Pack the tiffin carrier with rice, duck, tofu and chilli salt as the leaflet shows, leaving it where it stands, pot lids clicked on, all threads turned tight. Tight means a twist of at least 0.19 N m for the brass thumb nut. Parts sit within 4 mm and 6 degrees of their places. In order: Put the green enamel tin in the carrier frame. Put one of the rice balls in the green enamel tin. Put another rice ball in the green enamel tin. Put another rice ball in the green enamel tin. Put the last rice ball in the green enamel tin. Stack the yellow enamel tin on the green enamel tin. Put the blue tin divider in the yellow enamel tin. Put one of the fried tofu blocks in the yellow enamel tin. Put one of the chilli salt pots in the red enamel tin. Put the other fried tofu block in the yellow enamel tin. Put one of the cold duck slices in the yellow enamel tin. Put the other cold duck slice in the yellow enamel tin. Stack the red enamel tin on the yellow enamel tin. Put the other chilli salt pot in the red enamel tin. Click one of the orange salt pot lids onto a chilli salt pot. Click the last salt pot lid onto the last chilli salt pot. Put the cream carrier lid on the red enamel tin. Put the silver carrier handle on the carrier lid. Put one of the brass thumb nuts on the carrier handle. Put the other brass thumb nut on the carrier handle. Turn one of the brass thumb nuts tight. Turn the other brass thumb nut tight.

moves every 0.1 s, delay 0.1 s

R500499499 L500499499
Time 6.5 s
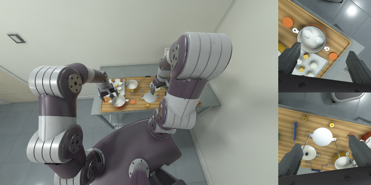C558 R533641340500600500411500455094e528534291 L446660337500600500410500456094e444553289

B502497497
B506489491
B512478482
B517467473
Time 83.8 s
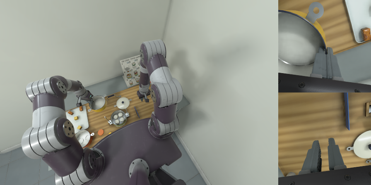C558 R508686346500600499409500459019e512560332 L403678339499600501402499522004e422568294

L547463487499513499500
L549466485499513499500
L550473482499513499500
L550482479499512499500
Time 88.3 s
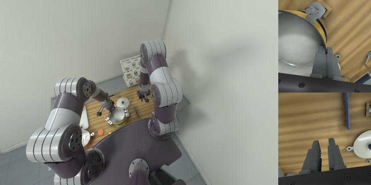C558 R508686346500600499409500459019e512560332 L442695324500600500422500562004e442574297

L500507499
L500504498
L500503498500500500500
L500502498
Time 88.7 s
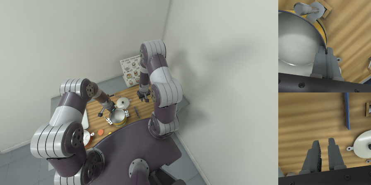C558 R508686346500600499409500459019e512560332 L442698324500600500422500562004e442577299

hold
L500499499
hold
hold
L500499499500500500514
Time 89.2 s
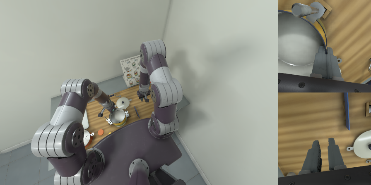C558 R508686346500600499409500459019e512560332 L442699324500600500422500562004e442577299

hold
hold
hold
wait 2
R495503493500500500507 L500491499
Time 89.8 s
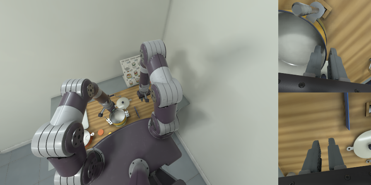C558 R508686346500600499409500459019e512560332 L442699324500600500422500562018e442577299

R488508484 L500482499
R479517473e473513503 L498478498500501500500e500490494
R473523465 L492479498500502500500
R474528466 L477484497500504500500
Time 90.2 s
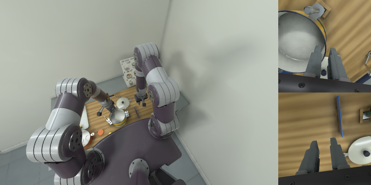C558 R500694336501600499409500459026e501567332 L440692324500600500423500563018e441571295

R479528473 L461490495500506500518
R487523484 L448495494500508500500
R494516492 L441500493500509500500
R499508497 L438504493500510501500
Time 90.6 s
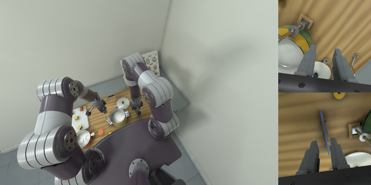C558 R494704329501600499409500459026e493577331 L421689322501600500430500571036e428570293

L437505492500510501500
R501499499 L438506492500510501500
L439508492500509501500
L438509493500509502500
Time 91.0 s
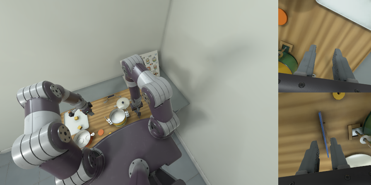C558 R494705329500600499409500459026e493577332 L394692320501600500441501581036e411575290

L438510493500510502500
L439512493500510502500
L440514492501510501500
L447515493501509501500
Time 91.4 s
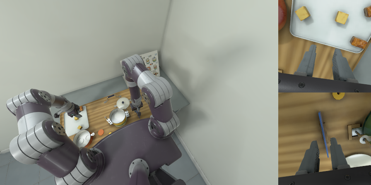C558 R494705329500600499409500459026e493577331 L368697317501600500453500588036e396584287

L457515495500507502500
L472514496500505502500
L485511498
L495506499
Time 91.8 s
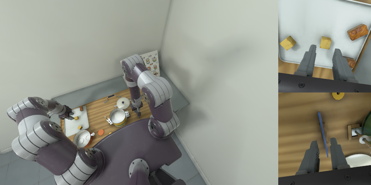C558 R495705329500600499409500459026e493577331 L355703315501600500460500592036e389594285

L500501500500501501500
hold
L501499499
hold
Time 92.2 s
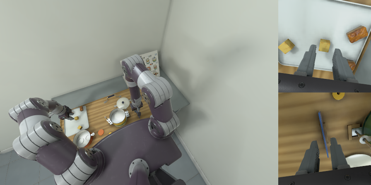C558 R495705329500600499409500459026e493577331 L355704315500600500461500592036e389594285

hold
L501499500
R502500500
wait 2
R501499500
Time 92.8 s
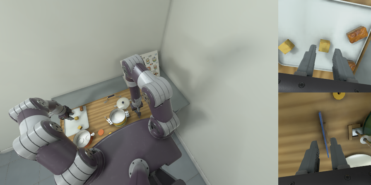C558 R495705329500600499409500459026e493577332 L355704316500600500461500592036e389594285

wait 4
L501499499
hold
hold
hold
R501506499 L501505500
R501513499501501500500 L502512500
R501521499 L502520501
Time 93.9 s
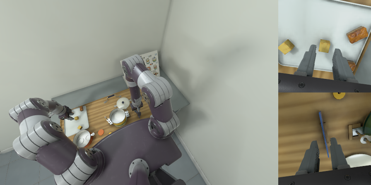C558 R495707329500600499409500459026e492580333 L355706316500600500461500592036e388597286

R501524499 L501524501
R501520499500500500500 L501520500
R500513500 L501512499501500501500
R501507500 L501506499
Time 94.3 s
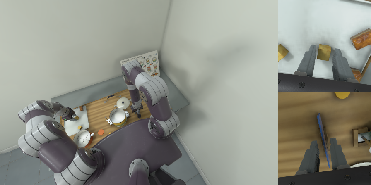C558 R495716328501600500409500459026e491589335 L355715316500600500461500592036e388604286

R502503499 L502503499
R501501499
hold
hold
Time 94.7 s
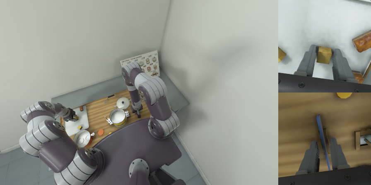C558 R495717329501600500409500459026e490590335 L355716316499600501461499592036e387605287

R501499500500500500475 L501499499500500500497
R501499500 L501499499500500500496
hold
L501498500500500500497
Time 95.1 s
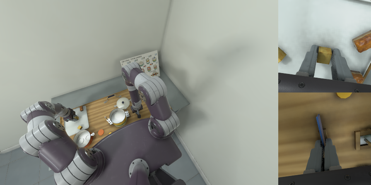C558 R495717329501600500409500459002e490590335 L355716316499600501461499592032e387605286

hold
L501499499500500500497
hold
L501499499500500500497
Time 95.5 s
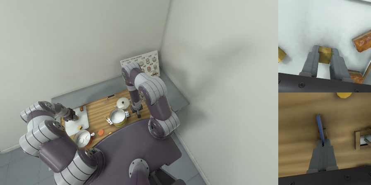C558 R495717329501600500409500459002e490590335 L355716316500600500461499592026e387605286

hold
hold
hold
hold
R501490499
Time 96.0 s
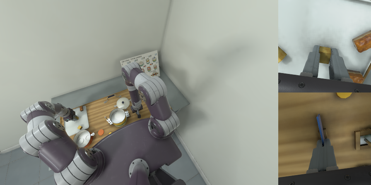C558 R495717329501600500409500459002e490590335 L355716316500600500461499592023e387605286

R501478499
R501461499
R500447499
R498439498
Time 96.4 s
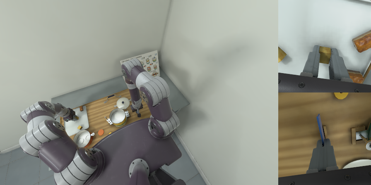C558 R495705329500600500409500459002e494574330 L355716316500600500461500592023e387605286

R496438497
R491437495
R484440492
R473449488
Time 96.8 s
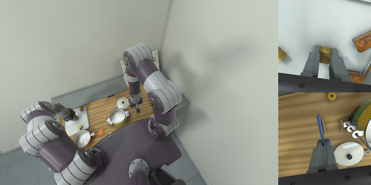C558 R491679328500600500409500459002e501550313 L355716316500600500461500592023e387605287

R462462484
R453482481 L500499500
R447501479
R448520479
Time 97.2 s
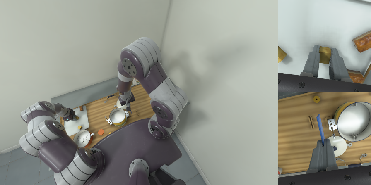C558 R474667322502600501409502459002e495547303 L355716316500600500461499592023e387605287

R454532481
R467540486
R479540491
R490531495
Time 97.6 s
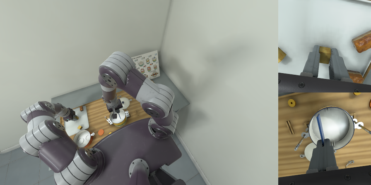C558 R457681315502600500409502459002e479560304 L355716316500600500461499592023e388605287

R497519497
R501509498
R501503499
hold
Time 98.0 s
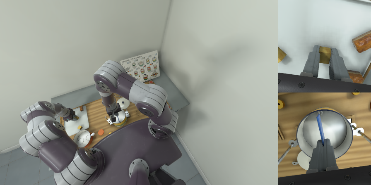C558 R455688314501600500409501459002e475564305 L355716316500600500461499592023e388605287

hold
hold
R501501500500499500500
R501504500
R502505500
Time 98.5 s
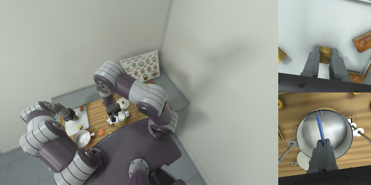C558 R455689314501600500409501458002e475565305 L355716316500600500461499592023e388605287

R502505500
R501505500
R501505500
R502505499
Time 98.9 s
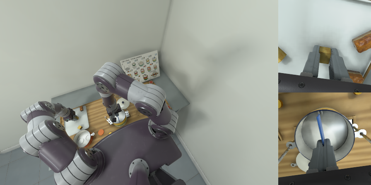C558 R455692314501600500409501459002e473567306 L355716316500600500461499592023e388605287

R502505499
R501505499
R501505500
R501505500
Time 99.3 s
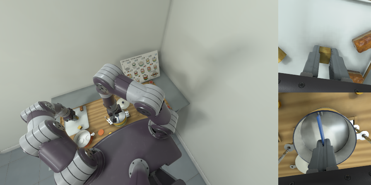C558 R455694314501600500409501459002e472569306 L355716316500600500461499592023e388605287

R501504500
hold
hold
hold
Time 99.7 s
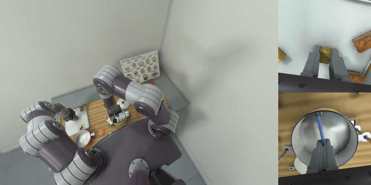C558 R455696314501600500409501459002e472570306 L355716316500600500461499592023e388605287

hold
hold
R502499499
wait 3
R502505500
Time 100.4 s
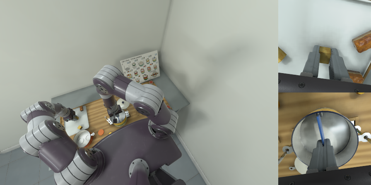C558 R456696314501600500409501458002e472570306 L355716316500600500461499592023e388605287

R502511500
R502513499
R501512499501500501500
R501509500
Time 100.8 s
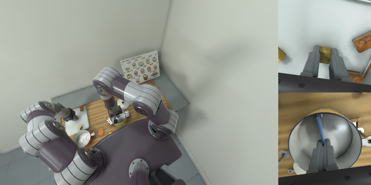C558 R456701314501600500409501459002e470575307 L355716316500600500461499592023e388605287

R501504500500500500516
R501501500
hold
hold
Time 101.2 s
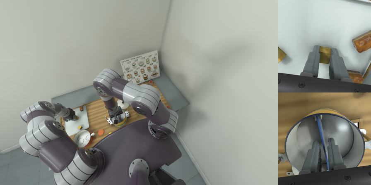C558 R456702314501600500409501458018e469576308 L355716316500600500461499592023e388605287

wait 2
R501489499 L503491500
R502477499 L508482500
R502460499 L523475501
R503448500500500501500 L540472502
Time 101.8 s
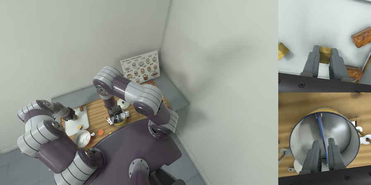C558 R456693314501600500409501459018e474568305 L360710316499600501461499592023e391598287

R508447504500499501500 L552472503499499500500
R516454511500499500540 L559473503
R529468521500499499540 L562476503
R542480529500498499535 L563478504
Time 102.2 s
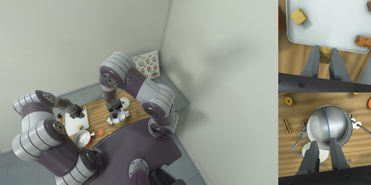C558 R462674319499600500410499457056e487552304 L383699318499600500460499592023e404582290

R552492532 L563479504
R558501531500498499500 L563480503
R560507527e526500528 L564481503e522488501
R561511524501498499500e527504530 L565482503500499499500e543481500
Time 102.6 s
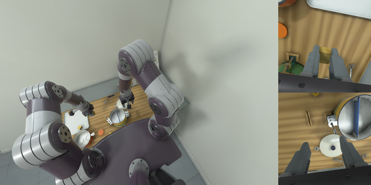C558 R484674331499600499411499455060e500550314 L409692319499600500460499592023e420572291

R562515521501498499500e515503516 L565483503e544483500
R563517517e534512529 L565485503e524492499
R563517515500498499500 L565487503
R563518512501498499500 L565489503
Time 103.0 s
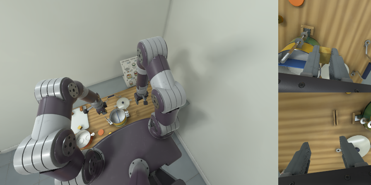C558 R510681339499600499412499453060e514555326 L436686320499600501459499591023e439566291

R563520509501498499500e546519516 L559496503e523497500
R563520506 L550503502
R562520504501499500500 L533508500
R562520502501498500500 L517509500
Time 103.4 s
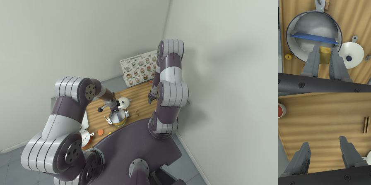C558 R535689342500600500413500451060e534561335 L456685321499600500459499591023e451565291

R561521500 L506508500
R561520499500498500500
R555519497
R547518496
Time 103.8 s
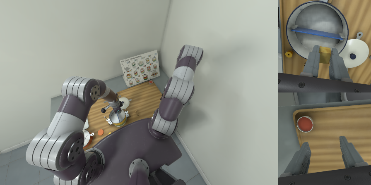C558 R559699340497600500414497448060e558571337 L457687321500600500459500591023e452567292

R532514498501499498500
R518510499
R508505500
Re486507477
